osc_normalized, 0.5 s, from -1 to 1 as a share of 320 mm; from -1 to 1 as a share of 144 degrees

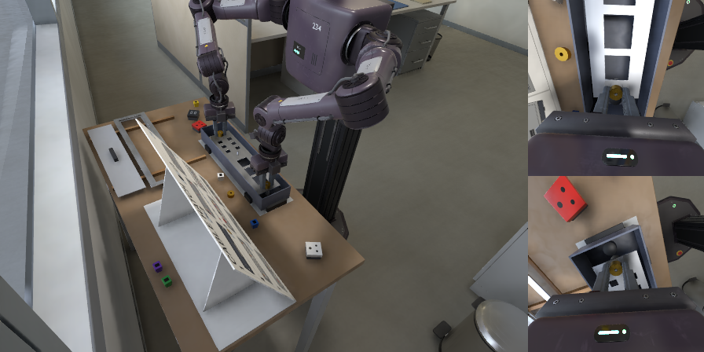R 364 -178 59, 0 -1 -100, -95 30 0, 23. L 362 150 59, 0 0 -100, -100 5 0, 23. Base. Camera 841 774 830, -43 -58 -69, -83 55 6

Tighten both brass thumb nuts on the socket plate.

[-0.002, -0.001, 0.000, 0.001, -0.004, -0.411, 0.69, -0.001, -0.001, -0.001, 0.000, 0.000, -0.347, 0.69, 0.000, 0.000, 0.000]
